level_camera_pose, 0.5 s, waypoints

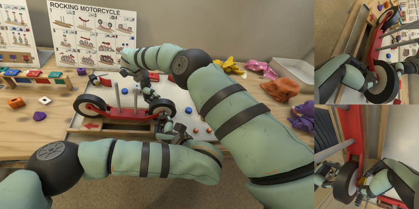R 56 358 336, 73 -1 -68, 2 100 1, 11, tips 13 22 104, 13 55 105, 6 38 53. L 67 359 273, 1 6 100, 66 -75 4, 9, tips 19 -24 104, 13 -53 105, 5 -38 52. Base. Head -25 31. Camera 452, 9 73 68, 99 -13 0
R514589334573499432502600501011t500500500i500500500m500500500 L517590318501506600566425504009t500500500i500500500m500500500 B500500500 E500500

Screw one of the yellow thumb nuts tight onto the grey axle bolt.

R514590334573499432501600500001t501510498i501491498 L516590318500505600566425504000t493470486i506530484 B500501500 E501500
